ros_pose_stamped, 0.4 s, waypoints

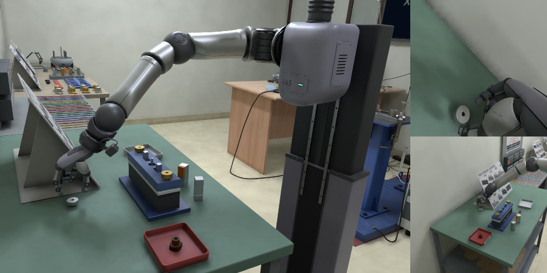R 664 -215 44, -1 0 -100, 94 -35 -1, 25, tips 12 13 104, 13 65 105, 5 37 62, -8 34 56. Base. Camera 886 547 436, -61 -73 -31, -78 63 5
pose: {position: {x: 0.6644, y: -0.2149, z: 0.0443}, orientation: {x: -0.821, y: -0.571, z: 0.003, w: 0.003}}
gripper: {position: 0.0250}
thumb: {thumb_x: 0.0122, thumb_y: 0.0135, thumb_z: 0.1042}
index: {index_x: 0.0127, index_y: 0.0654, index_z: 0.1055}
middle: {middle_x: 0.0053, middle_y: 0.0368, middle_z: 0.0623}
ring: {ring_x: -0.0080, ring_y: 0.0338, ring_z: 0.0558}
base: {forward: 0.0000, left: 0.0000, turn_left: 0.000}

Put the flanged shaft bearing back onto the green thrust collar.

pose: {position: {x: 0.6672, y: -0.2160, z: 0.0187}, orientation: {x: -0.823, y: -0.568, z: 0.000, w: 0.002}}
gripper: {position: 0.0254}
thumb: {thumb_x: 0.0120, thumb_y: 0.0133, thumb_z: 0.1043}
index: {index_x: 0.0134, index_y: 0.0658, index_z: 0.1055}
middle: {middle_x: 0.0051, middle_y: 0.0368, middle_z: 0.0618}
ring: {ring_x: -0.0080, ring_y: 0.0338, ring_z: 0.0550}
